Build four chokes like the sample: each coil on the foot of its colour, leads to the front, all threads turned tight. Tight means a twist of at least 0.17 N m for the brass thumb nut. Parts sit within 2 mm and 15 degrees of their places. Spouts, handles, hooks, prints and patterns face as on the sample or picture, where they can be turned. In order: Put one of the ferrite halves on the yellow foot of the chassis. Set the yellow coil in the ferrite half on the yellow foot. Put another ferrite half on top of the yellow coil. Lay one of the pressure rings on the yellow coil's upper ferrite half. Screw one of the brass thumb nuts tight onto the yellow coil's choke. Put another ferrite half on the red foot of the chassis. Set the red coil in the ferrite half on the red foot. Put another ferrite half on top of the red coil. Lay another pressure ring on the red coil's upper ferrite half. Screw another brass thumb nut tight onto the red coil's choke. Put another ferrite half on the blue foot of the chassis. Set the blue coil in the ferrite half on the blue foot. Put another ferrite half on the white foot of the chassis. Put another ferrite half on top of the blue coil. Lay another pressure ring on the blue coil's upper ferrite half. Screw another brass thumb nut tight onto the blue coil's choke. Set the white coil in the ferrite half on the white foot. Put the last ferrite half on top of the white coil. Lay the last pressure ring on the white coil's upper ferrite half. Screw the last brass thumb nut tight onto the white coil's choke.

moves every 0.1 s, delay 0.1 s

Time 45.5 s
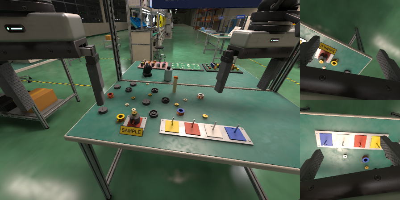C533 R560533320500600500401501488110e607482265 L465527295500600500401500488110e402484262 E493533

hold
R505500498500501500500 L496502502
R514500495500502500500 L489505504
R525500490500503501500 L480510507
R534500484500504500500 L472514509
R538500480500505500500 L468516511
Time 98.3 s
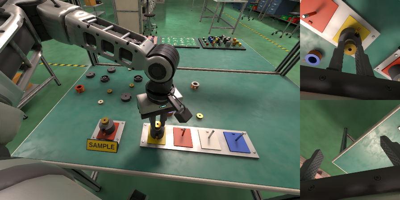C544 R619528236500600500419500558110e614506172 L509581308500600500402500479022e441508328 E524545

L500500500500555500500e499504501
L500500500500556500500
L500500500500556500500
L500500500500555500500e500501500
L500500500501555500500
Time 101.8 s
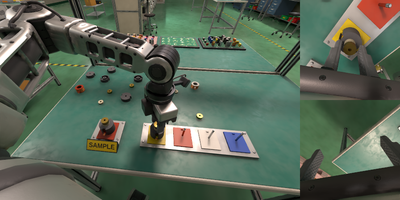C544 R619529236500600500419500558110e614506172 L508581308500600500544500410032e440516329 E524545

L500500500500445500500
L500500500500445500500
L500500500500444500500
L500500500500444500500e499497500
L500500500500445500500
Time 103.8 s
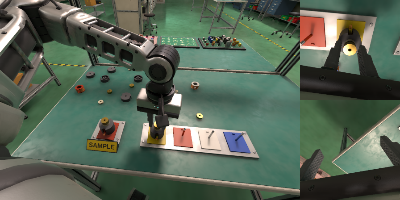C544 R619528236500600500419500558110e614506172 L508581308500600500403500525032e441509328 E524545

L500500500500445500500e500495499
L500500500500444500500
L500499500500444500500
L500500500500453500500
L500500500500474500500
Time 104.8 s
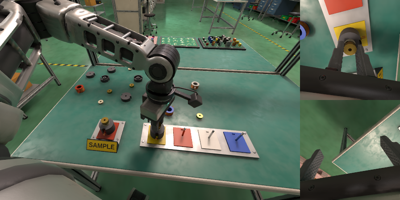C544 R619528236500600500419500558110e614506172 L508581308500600500446500416023e442507327 E524545

hold
L500500500500509500500
L500500500500530500500
L500500500500547500500
L500500500500554500500e498504501
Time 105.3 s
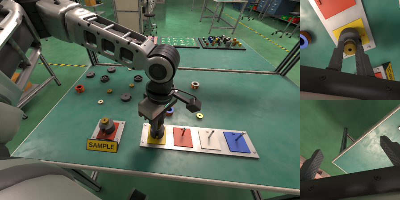C544 R619528236500600500419500558110e614506172 L508581308500600500425500434023e442507327 E524545

L500500500500555500500
L500500500500555500500
L500500500500555500500e499503501
L500500500500556500500
L500500500500556500500
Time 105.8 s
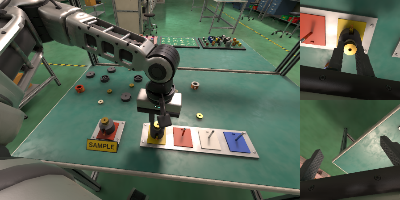C544 R619528236500600500419500558110e614506172 L508581308500600500405500530023e441509328 E524545

L500500500500555500500e498504501
L500500500500555500500
L500500500500555500500
L500500500500556500500e500502500
L500500500500556500500
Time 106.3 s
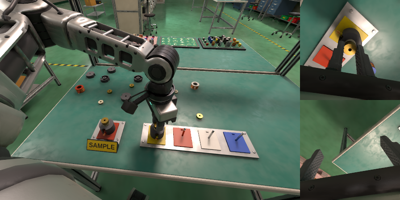C544 R619529236500600500419500558110e614507172 L509581308500600500476500597023e440512328 E524545

L500500500500555500500
L500501500500555500500e499503501
L500501500500555500500
L500501500500556500500
L500501500500556500500e500501500
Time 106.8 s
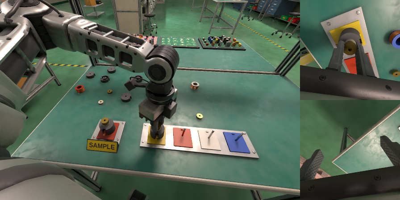C544 R619529236500600500419500558110e614507172 L509581308500600500571500571023e440513329 E524545

L500501500501555500500
L500501500501555500500
L500501500500556500500
L500501500500556500500e501501500
L500501500500555500500
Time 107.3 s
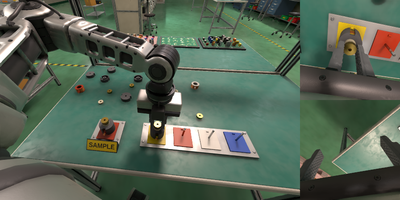C544 R619528236500600500419500558110e614506172 L509581308500600500597500476023e440515329 E524545

L500501500500555500500
L500501500500555500500
L500501500500556500500e500501500
L500501500500556500500
L500501500500547500500
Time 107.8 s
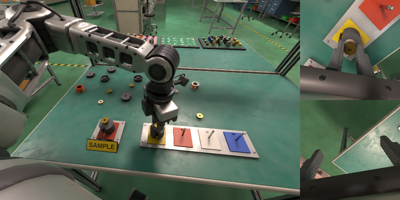C544 R619528236500600500419500558110e614506172 L509581308500600500539500408023e440516329 E524545

L500501500500526500500
hold
hold
L500501500500499500510
L500501500500499500509
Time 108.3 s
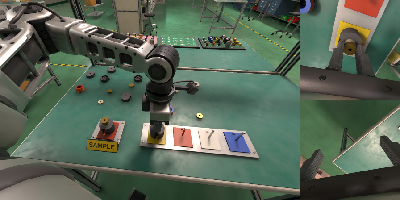C544 R619528236500600500419500558110e614506172 L508581308500600500496500400026e440517329 E524545

L500500500500498500500
L500500500500482500500
L500500500500460500500e499497500
L500500500500447500500
L500499500500445500500
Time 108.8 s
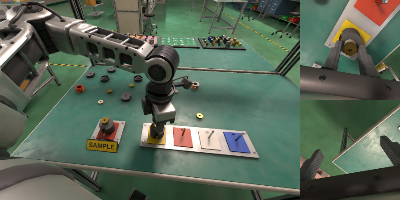C544 R619528236500600500419500558110e614507172 L508581308500600500535500406032e440516329 E524545

L500500500500445500500e502495499
L500500500500445500500
L500500500500457500500
L500500500500472500500
L500500500500479500500
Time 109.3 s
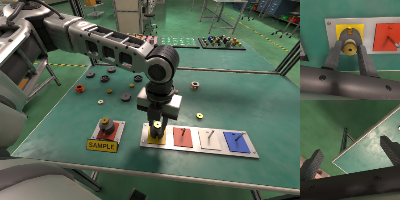C544 R619528236500600500419500558110e614506172 L508581308500600500595500469032e440515329 E524545

L500500500500481500500
L500500500500482500500
L500500500500481500500
L500500500500470500500e502495499
L500500500500456500500
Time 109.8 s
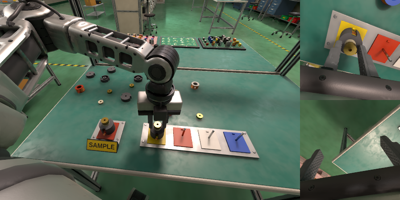C544 R619528236500600500419500558110e614506172 L508581308500600500600500507032e440515329 E524545

L500500500500447500500
L500500500500445500500
L500500500500445500500e502495499
L500500500500444500500
L500500500500444500500
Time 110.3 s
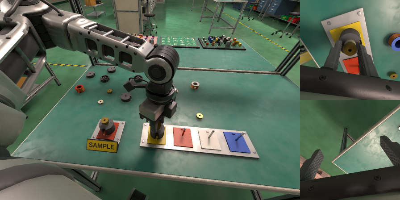C544 R619528236500600500419500558110e614506172 L508581308500600500550500586032e440513329 E524545

L500500500500445500500
L500500500500445500500e502494499
L500500500500445500500
L500500500500444500500
L500500500500444500500
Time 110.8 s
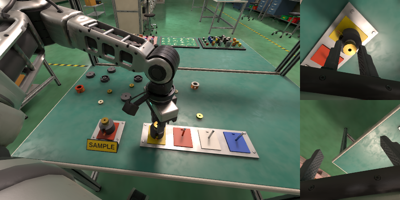C544 R619529236500600500419500558110e614506172 L508581308500600501452500588032e441511328 E524545

L500500500500445500500e501495499
L500500500500445499500
L500500500500445499500
L500500500500444500500e499496500
L500500500500444500500
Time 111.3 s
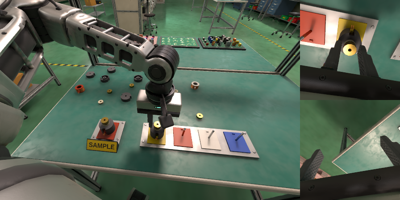C544 R619528236500600500419500558110e614506172 L508581308500600500400500504032e441509328 E524545

L500500500500445500500
L500500500500445500500e500494499
L500499500500446500500
L500499500500463500500
L500500500500485500500
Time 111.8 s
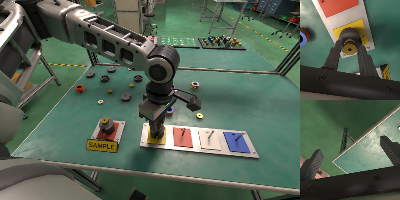C544 R619529236500600500419500558110e614506172 L508581308500600500442500419032e442507327 E524545

hold
L500500500500500500482
hold
hold
hold
L500500500500502500500
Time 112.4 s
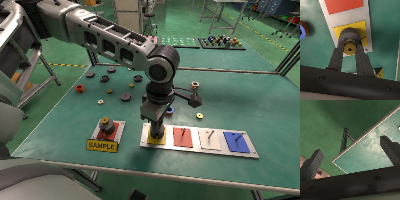C544 R619529236500600500419500558110e614506172 L508581308500600500447500415023e442507327 E524545

L500500500500518500500
L500500500500540500500e500501500
L500500500500552500500
L500500500500555500500
L500501500500556500500
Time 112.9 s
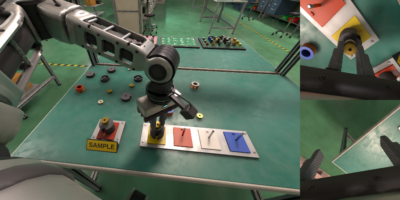C544 R619528236500600500419500558110e614506172 L508581308500600500409500459023e441508328 E524545

L500501500500556500500e499503501
L500501500500555500500
L500501500500555500500
L500501500500555500500e500502500
L500501500500555500500
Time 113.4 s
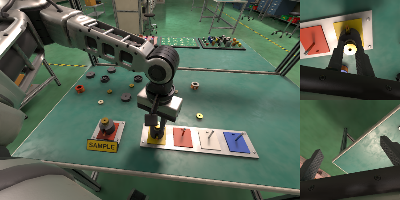C544 R619529236500600500419500558110e614507172 L509581308500600500412500548023e441511328 E524545

L500501500500556500500
L500501500500556500500
L500501500500555500500e499504501
L500501500500555500500
L500501500500556500500
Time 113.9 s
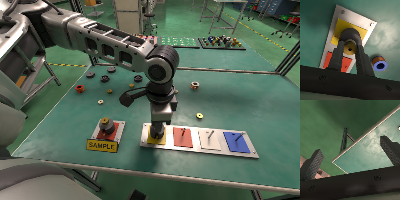C544 R619529236500600500419500558110e614507172 L509581308500600500496500600023e440512328 E524545

L500501500500556500500e500501500
L500501500500555500500
L500501500500555500500
L500501500501555500500
L500501500501555500500e501500500
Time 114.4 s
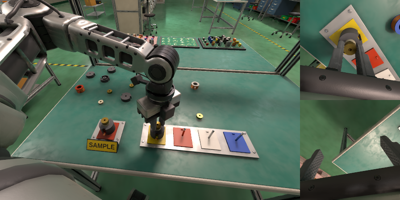C544 R619529236500600500419500558110e614507172 L509581308500600500589500547023e440514329 E524545

L500501500500556500500
L500501500500556500500
L500501500500555500500
L500501500500555500500e501501500
L500501500500544500500
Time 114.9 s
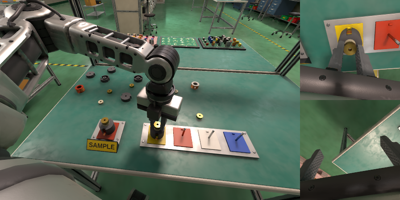C544 R619528236500600500419500558110e614507172 L508581308500600500586500450023e440515329 E524545

L500500500500500500500
hold
hold
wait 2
L500500500500501500500
L500500500500509500500
